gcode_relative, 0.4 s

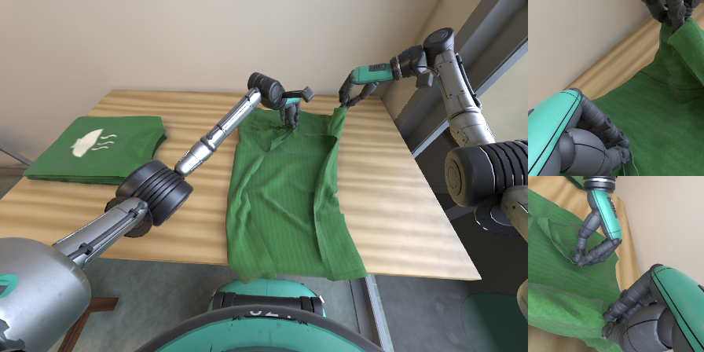R 676 -230 914, 12 21 -97, 26 94 24, 0, tips 15 38 125, 22 51 126, 4 49 126, -12 47 122, -28 49 110. L 658 -72 846, 1 -23 -97, -91 40 -10, 0, tips 14 -39 125, 21 -50 125, 3 -49 126, -13 -47 122, -28 -49 109. Base. Head 3 46. Camera 149 4 1249, 57 4 -82, 5 -100 -1

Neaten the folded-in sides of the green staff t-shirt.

T2 G91 G1 X1.3 Y-7.6 Z-13.9 A0.1 B-3.3 C0.4 S0.0
